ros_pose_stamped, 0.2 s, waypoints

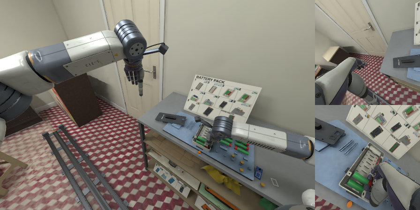R 428 -380 28, -7 17 -98, 64 -75 -18, 5, tips 18 32 106, 18 61 108, 6 45 63, -10 43 56, -22 42 51. L 589 -40 341, 0 0 -100, -100 0 0, 96, tips 15 12 123, 21 -106 124, 4 -106 125, -13 -107 122, -28 -104 102. Base. Camera 136 -20 560, 79 -18 -58, -23 -97 0
right_pose: {position: {x: 0.4282, y: -0.3803, z: 0.0279}, orientation: {x: -0.935, y: -0.342, z: 0.005, w: 0.092}}
right_gripper: {position: 0.0054}
right_thumb: {thumb_x: 0.0177, thumb_y: 0.0323, thumb_z: 0.1064}
right_index: {index_x: 0.0182, index_y: 0.0605, index_z: 0.1081}
right_middle: {middle_x: 0.0065, middle_y: 0.0448, middle_z: 0.0630}
right_ring: {ring_x: -0.0104, ring_y: 0.0426, ring_z: 0.0560}
right_little: {little_x: -0.0221, little_y: 0.0421, little_z: 0.0508}
left_pose: {position: {x: 0.5890, y: -0.0396, z: 0.3411}, orientation: {x: 0.707, y: -0.707, z: 0.000, w: 0.000}}
left_gripper: {position: 0.0960}
left_thumb: {thumb_x: 0.0150, thumb_y: 0.0120, thumb_z: 0.1231}
left_index: {index_x: 0.0211, index_y: -0.1057, index_z: 0.1242}
left_middle: {middle_x: 0.0040, middle_y: -0.1062, middle_z: 0.1253}
left_ring: {ring_x: -0.0126, ring_y: -0.1069, ring_z: 0.1215}
left_little: {little_x: -0.0282, little_y: -0.1044, little_z: 0.1022}
base: {forward: 0.0000, left: 0.0000, turn_left: 0.000}

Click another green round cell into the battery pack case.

right_pose: {position: {x: 0.4284, y: -0.3794, z: 0.0239}, orientation: {x: -0.936, y: -0.338, z: 0.005, w: 0.094}}
right_gripper: {position: 0.0000}
right_thumb: {thumb_x: 0.0179, thumb_y: 0.0348, thumb_z: 0.1059}
right_index: {index_x: 0.0187, index_y: 0.0570, index_z: 0.1066}
right_middle: {middle_x: 0.0065, middle_y: 0.0449, middle_z: 0.0629}
right_ring: {ring_x: -0.0102, ring_y: 0.0424, ring_z: 0.0562}
right_little: {little_x: -0.0215, little_y: 0.0417, little_z: 0.0510}
left_pose: {position: {x: 0.5889, y: -0.0396, z: 0.3412}, orientation: {x: 0.707, y: -0.707, z: 0.000, w: 0.000}}
base: {forward: 0.0004, left: 0.0003, turn_left: -0.001}
